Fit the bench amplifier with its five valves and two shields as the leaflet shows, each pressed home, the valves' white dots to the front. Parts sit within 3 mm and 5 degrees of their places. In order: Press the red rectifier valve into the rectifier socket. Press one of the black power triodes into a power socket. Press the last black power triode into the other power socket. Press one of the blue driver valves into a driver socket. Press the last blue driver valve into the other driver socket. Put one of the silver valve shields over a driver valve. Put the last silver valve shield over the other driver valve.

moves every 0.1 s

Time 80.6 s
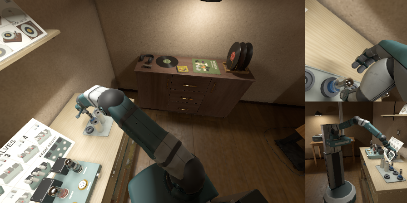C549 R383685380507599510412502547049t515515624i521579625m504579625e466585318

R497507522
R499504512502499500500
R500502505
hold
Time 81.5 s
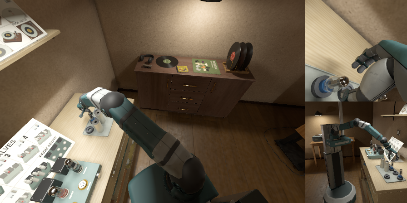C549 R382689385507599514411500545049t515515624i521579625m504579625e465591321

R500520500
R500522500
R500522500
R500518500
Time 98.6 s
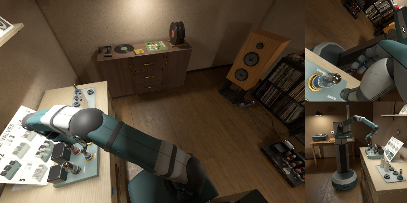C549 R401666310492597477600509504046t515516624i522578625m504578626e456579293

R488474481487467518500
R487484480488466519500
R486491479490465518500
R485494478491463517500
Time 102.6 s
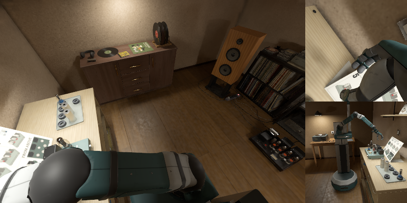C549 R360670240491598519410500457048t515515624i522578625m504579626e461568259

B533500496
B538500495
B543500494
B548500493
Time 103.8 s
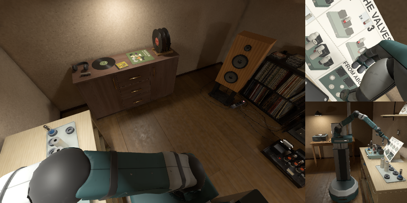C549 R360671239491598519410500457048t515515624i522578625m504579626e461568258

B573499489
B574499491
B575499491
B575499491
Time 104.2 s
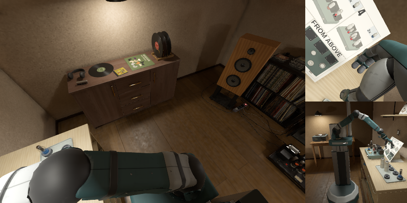C549 R360670240491598519410500457048t515515624i522578625m504579626e461568259

B573499491
B572499491
B570499491
B569500492
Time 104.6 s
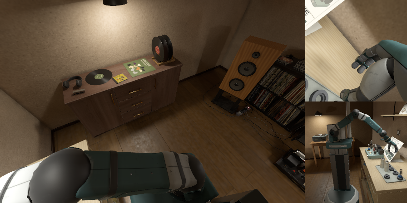C549 R360671239491598519410500457048t515515624i522578625m504579626e461568258

B567500492
B563499491
B560499491
R501499500 B556500494
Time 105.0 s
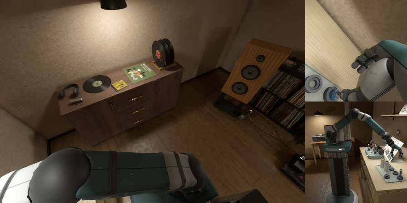C549 R360671239491598519410500457048t515515624i522578625m504579626e461568258

B551500495
B547500493
B543500493
B538500494
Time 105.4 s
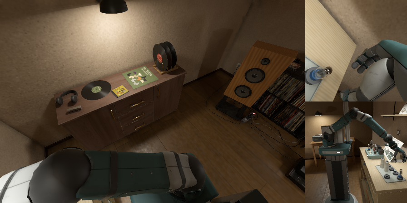C549 R360670239491598519410500457048t515515624i522578625m504579626e461568258

B533500495
B527500496
B522500497
B516500498
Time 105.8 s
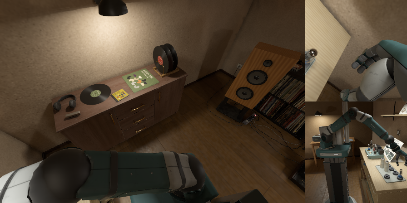C549 R360670239491598519410500457048t515515624i522578625m504579626e461568258

B510500499
hold
hold
hold
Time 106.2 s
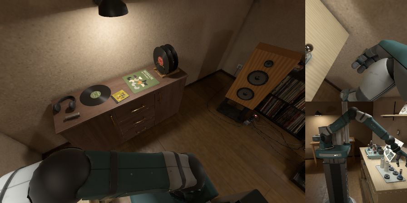C549 R360670239491598519410500457048t515515624i522578625m504579626e461568258

hold
hold
R501509486500498500500
R502518469500495500500
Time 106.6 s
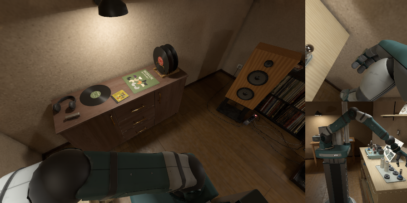C549 R360672237491598518410500456048t515515624i522578625m504579626e460569257

R502526456500493500500
R502529451500492500500
R503526458500493500500
R503518469500495500500
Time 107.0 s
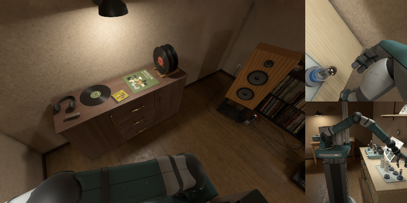C549 R361683219489598518415501447048t515515624i522578625m504579626e457578249

R502510481
R501505490
R500501496500499501500
hold
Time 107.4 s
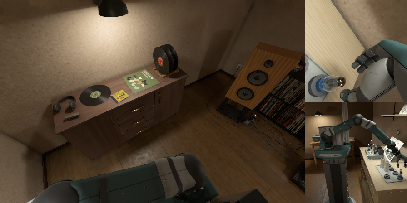C549 R361686214489598517417500444048t515515624i522578625m504579626e456581246

R501500500500500500500
hold
hold
R501504500
R501510500
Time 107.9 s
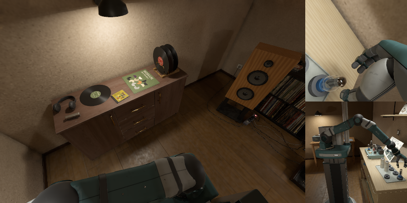C549 R361687214489598517417500444048t515515624i522578625m504579626e456581246

R501516500
R500520500
R500522500
R501522500
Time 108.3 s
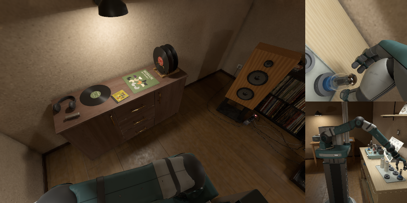C549 R361695214489598517417500444048t515515624i522578625m504579626e454587245

R500518500
R500513500t500506500i500495500m500494499
R501510500
R500507500i500495500m500495500
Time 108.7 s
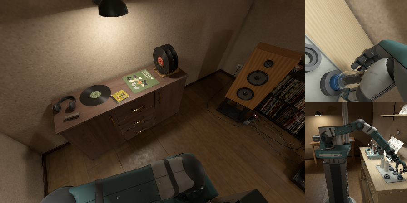C549 R361701214489598517417500444040t515519624i521575625m504574625e452591245

R500504500t500504500i500495500m500496500
Rt500503500i500495500m500496500
Rt500503500i500495500m500495500
Rt500503500i499500500m500495500
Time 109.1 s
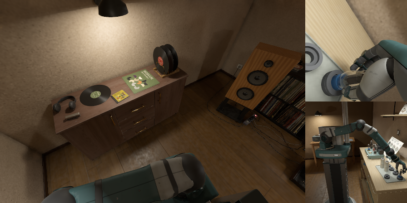C549 R361703214489598517417500444032t515522624i522570626m504569625e452592245

Rt500499500m500495500
Rt500503500i500497500m500499500
Rt501512498i500491498m500497499
Rt501515497i500490498
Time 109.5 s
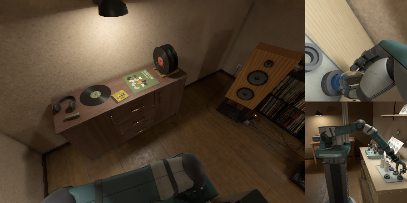C549 R361703213489598517417500444030t515523624i521569626m504568625e452592245

Rt501516496i500490497m500496498
Rt501516496i499489497m501495498
R500499500t502518496i499487497m501494498
R500491500
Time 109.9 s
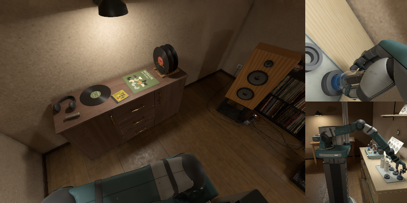C549 R361702213489598517417500444029t515524624i521568625m504567625e452592245

R501482501t502519495m500493498
R504478504500501500500
R507478510499503499500i499486496
R515479525496511495500t502520495
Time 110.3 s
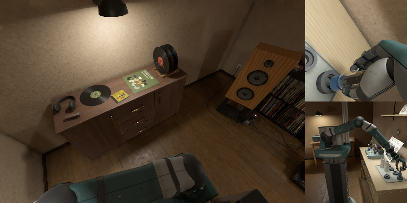C549 R363694215489598517416500446028t515524624i521568626m504567625e454584246

R522481538492519490500
R524484542489527486500t502522494i500485496
R523488541488533482500t502524493i500484495m501492497
R520491539487536481500
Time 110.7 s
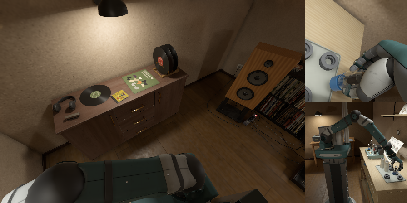C549 R373687231512599501403512479028t515524624i522568626m504567625e458573254

R518492537488537482500
R519493536490537483500
R519494536491538484500
R520495536492539484500
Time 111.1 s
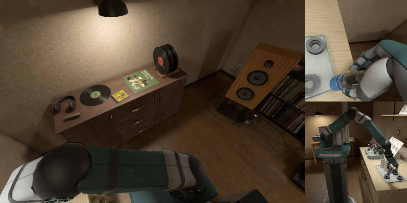C549 R382684245529592473411536529028t515524624i522567625m504567625e460568262

R520495536493539484500
R521495535495539485500
R522495535496539485500
R523495535497540485500
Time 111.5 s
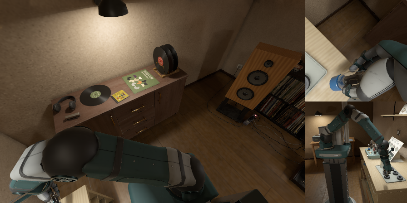C549 R391682259525583449451556567028t515524624i522567625m504567625e462564269

R523495533499540485500
R523495532500540485500
R524495532502540485500
R524494531503540485500
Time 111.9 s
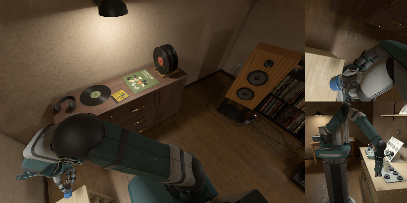C549 R401679273508579439509560579028t515524624i522567625m504567625e465562276

R523494530504539484500
R523494529506539484500t504524493i498484495
R523494528507538484500
R523494528508538483500
